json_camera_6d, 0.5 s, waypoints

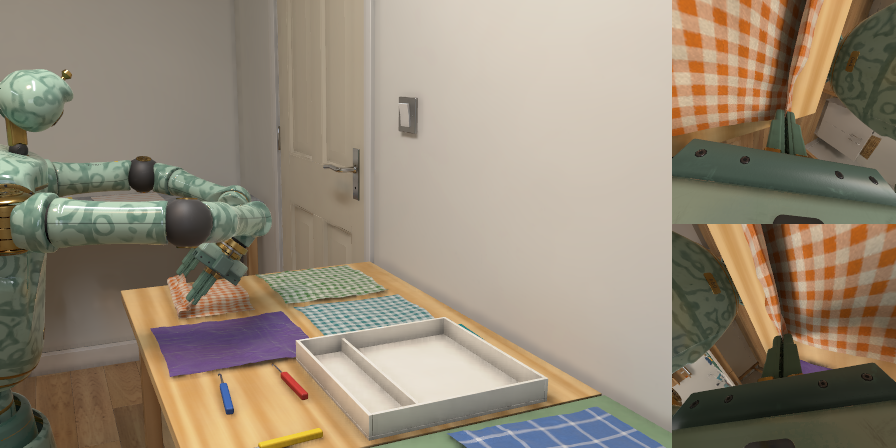R -309 159 1540, -59 80 -9, 73 58 36, 2. L -375 117 1741, -59 80 -8, -73 -57 -36, 2. Base. Camera 521, -1 -98 -21
{"right": {"position": [-0.309, 0.159, 1.540], "rotation": [-0.340, -0.146, 0.929, 0.734, 0.576, 0.360], "gripper": 0.002}, "left": {"position": [-0.375, 0.117, 1.741], "rotation": [0.339, 0.155, -0.928, -0.733, -0.574, -0.364], "gripper": 0.002}, "base": [0.000, 0.000, 0.000]}

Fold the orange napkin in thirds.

{"right": {"position": [-0.301, 0.168, 1.546], "rotation": [-0.344, -0.142, 0.928, 0.681, 0.643, 0.351], "gripper": 0.004}, "left": {"position": [-0.367, 0.126, 1.745], "rotation": [0.344, 0.155, -0.926, -0.678, -0.642, -0.359], "gripper": 0.004}, "base": [0.000, 0.000, 0.000]}
